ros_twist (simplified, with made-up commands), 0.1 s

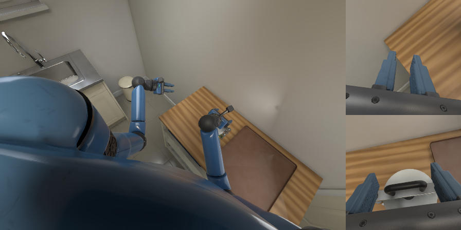R 526 -90 1142, 71 -35 -61, -45 -89 -1, 86. L 603 265 1139, 60 -63 -50, -78 -32 -53, 26. Base. Camera 92 27 1754, 46 21 -86, 41 -91 0

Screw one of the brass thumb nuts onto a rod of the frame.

right_twist: {linear: {x: 0.001, y: -0.163, z: 0.037}, angular: {x: 0.42, y: 0.28, z: -0.58}}
right_gripper: {position: 0.046}
left_twist: {linear: {x: 0.000, y: 0.000, z: 0.000}, angular: {x: 0.00, y: 0.00, z: 0.00}}
left_gripper: {position: 0.026}
cmd_vel: {linear: {x: 0.000, y: 0.000}, angular: {z: 0.00}}
